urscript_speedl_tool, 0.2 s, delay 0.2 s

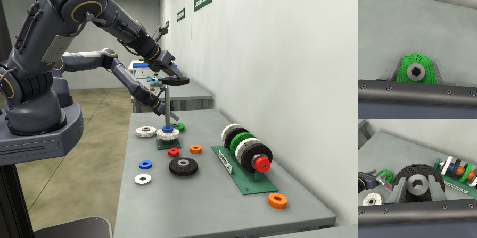R -15 117 882, 59 64 50, 65 0 -76, 42. L -25 386 1177, 74 62 25, 32 0 -95, 62. Base. Camera 467, 0 32 95, 100 0 0

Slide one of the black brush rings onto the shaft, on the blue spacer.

speedl(in_tool([0.052, -0.183, 0.078, 0.26, 0.00, -0.24]), a=5) # right
rq_move(181) # right
speedl(in_tool([0.000, 0.000, 0.000, 0.00, 0.00, 0.00]), a=5) # left
rq_move(110) # left
set_base([0.000, 0.000, 0.00])
